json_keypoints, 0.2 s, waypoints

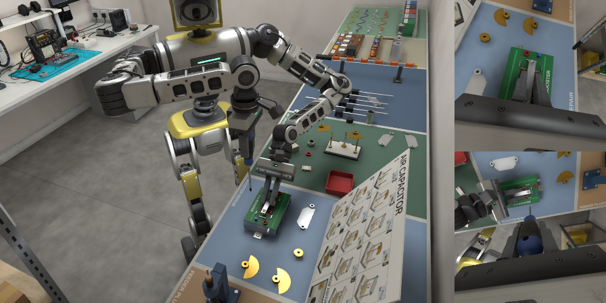R 432 -17 275, 0 0 -100, 71 -71 0, 33. L 440 38 65, 49 -53 -69, -74 -68 0, 13. Base. Camera 1045 -276 772, -76 25 -60, 37 93 -7
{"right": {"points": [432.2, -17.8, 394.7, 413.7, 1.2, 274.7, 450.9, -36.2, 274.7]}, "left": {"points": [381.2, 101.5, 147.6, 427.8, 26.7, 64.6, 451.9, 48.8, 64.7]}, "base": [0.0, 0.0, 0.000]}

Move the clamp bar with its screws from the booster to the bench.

{"right": {"points": [432.6, -17.9, 394.9, 417.5, -2.4, 274.9, 447.6, -32.8, 274.9]}, "left": {"points": [380.0, 102.3, 148.7, 431.4, 31.8, 65.7, 446.2, 45.3, 65.7]}}
